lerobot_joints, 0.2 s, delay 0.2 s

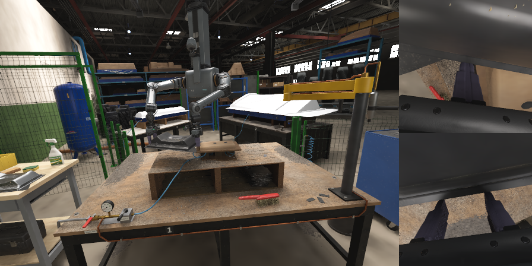R joints 85 24 -127 66 -54 9 -134, 561 -257 1120, -1 -4 -100, 100 3 -1, 60. L joints 72 20 -99 62 -70 -10 -136, 550 176 1117, -1 4 -100, -100 -4 0, 0. Torso joints 774. Base. Camera 1647 714 1507, -88 -42 -24, -41 91 -6
{"right_j1.pos": 85.2, "right_j2.pos": 23.6, "right_j3.pos": -127.2, "right_j4.pos": 66.1, "right_j5.pos": -54.0, "right_j6.pos": 9.3, "right_j7.pos": -134.3, "right_grip.pos": 64, "left_j1.pos": 71.7, "left_j2.pos": 20.4, "left_j3.pos": -98.6, "left_j4.pos": 61.7, "left_j5.pos": -70.4, "left_j6.pos": -9.6, "left_j7.pos": -136.1, "left_grip.pos": 0, "t1.pos": 774.4, "forward.pos": 0.0, "left.pos": 0.0, "turn_left.pos": 0.0}

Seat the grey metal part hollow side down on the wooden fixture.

{"right_j1.pos": 85.2, "right_j2.pos": 23.8, "right_j3.pos": -126.2, "right_j4.pos": 66.7, "right_j5.pos": -52.9, "right_j6.pos": 10.0, "right_j7.pos": -134.2, "right_grip.pos": 64, "left_j1.pos": 71.6, "left_j2.pos": 20.2, "left_j3.pos": -97.7, "left_j4.pos": 62.2, "left_j5.pos": -69.4, "left_j6.pos": -8.6, "left_j7.pos": -136.4, "left_grip.pos": 0, "t1.pos": 774.5, "forward.pos": -10.2, "left.pos": 8.9, "turn_left.pos": 1.6}
